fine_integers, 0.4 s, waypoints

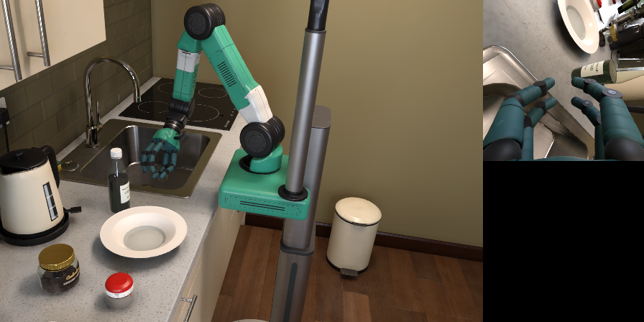R 385 110 245, 13 77 -63, 53 48 70, 25, tips 19 -21 147, 18 20 146, -18 20 147, -18 -20 147. Camera -58 1290 953, 12 -88 -47, -98 -17 7
38517,10995,24450,-8382,-25939,-12910,2478,1857,-2061,14663,1842,2018,14644,-1842,2025,14689,-1842,-2023,14691

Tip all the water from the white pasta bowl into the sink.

35652,17125,24954,-1376,-27391,-13353,2486,1857,-1939,14608,1842,2037,14675,-1842,1931,14619,-1842,-1929,14621
